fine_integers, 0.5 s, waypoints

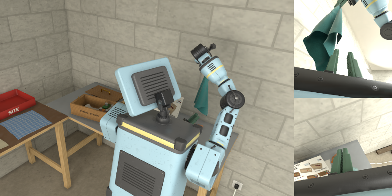R 535 -38 645, 78 -14 -61, -17 -99 0, 2. L 450 -36 339, 35 -44 83, -78 -63 0, 21. Base. Camera -804 -409 1137, 75 45 -48, 54 -84 6
53474,-3840,64543,27392,-2326,13518,169,44990,-3565,33920,6678,-3148,21651,2114,0,0,0

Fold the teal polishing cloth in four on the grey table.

53391,-3788,64488,26933,-3444,13362,280,46072,-2830,35440,7602,-3337,21900,1814,13,0,1
